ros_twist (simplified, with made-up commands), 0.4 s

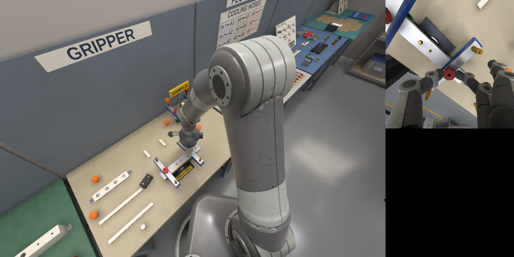R 415 252 982, 0 0 -100, 100 8 0, 24, tips 0 -26 175, 30 95 176, 0 21 177, -30 96 176. Base. Camera 13 170 1725, 59 10 -80, 17 -99 0

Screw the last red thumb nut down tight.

twist: {linear: {x: -0.001, y: -0.002, z: -0.003}, angular: {x: 0.01, y: 0.00, z: -2.09}}
gripper: {position: 0.009}
thumb: {thumb_x: 0.000, thumb_y: 0.000, thumb_z: 0.000}
index: {index_x: 0.000, index_y: 0.000, index_z: 0.000}
middle: {middle_x: 0.000, middle_y: 0.000, middle_z: 0.000}
ring: {ring_x: 0.000, ring_y: 0.000, ring_z: 0.000}
cmd_vel: {linear: {x: 0.000, y: 0.000}, angular: {z: 0.000}}
